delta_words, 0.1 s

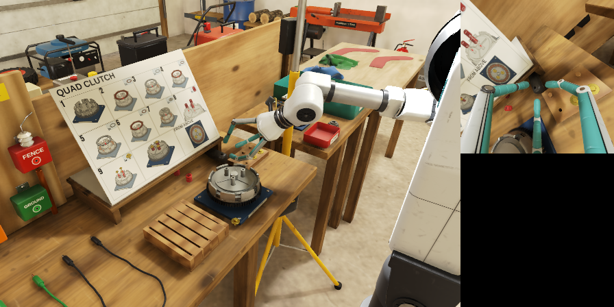R 7 542 873, -64 67 38, 67 73 -14, 42, tips 0 -27 200, 24 14 200, -24 13 200. Base. Camera 591, 0 54 84, 100 0 0

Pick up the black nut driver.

R left 8 down 9 near 1 tipleft 1 open 3t500498500i500500500m500500500 B500500500
